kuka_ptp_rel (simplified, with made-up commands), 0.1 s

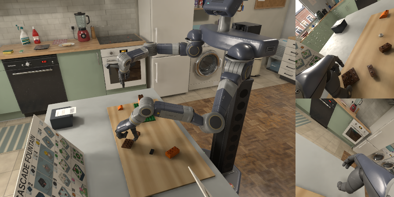R joints 31 87 -87 67 57 -115 125, 563 -299 130, -1 0 -100, -9 -100 0, 50, tips 15 14 124, 24 79 126, 7 79 125, -10 40 66, -21 39 59. L joints 29 55 -49 65 50 -69 -17, 642 170 42, -1 0 -100, -84 54 1, 42, tips 15 -7 118, 15 -86 119, 6 -43 74, -10 -40 66, -21 -39 60. Torso joints 565. Base. Camera 767 972 699, -25 -84 -47, -95 30 -3

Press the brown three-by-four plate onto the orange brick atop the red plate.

L: PTP_REL {A1 -0.04, A2 -0.39, A3 0.02, A4 -0.57, A5 -0.07, A6 0.62, A7 -0.57}
